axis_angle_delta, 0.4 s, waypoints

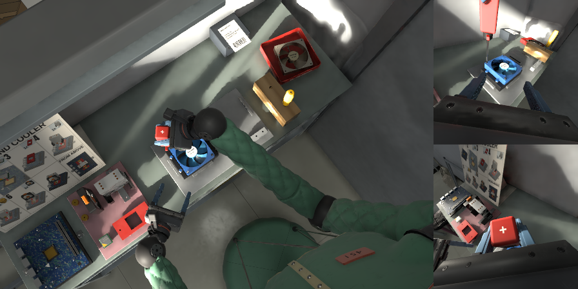R 658 172 1059, 40 62 -67, 84 -54 0, 42. L 498 220 946, 63 -68 -38, -74 -67 0, 80. Base. Camera 330 166 2135, 19 -12 -97, -50 -87 0

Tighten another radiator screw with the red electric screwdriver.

right position: -0.1 -0.1 -0.5; rotation: -0.16 -0.03 0.99 0.9; gripper: 3.1
left position: 0.0 0.0 0.0; rotation: -0.31 -0.17 -0.93 0.6
base: 0.0 0.1 0.0
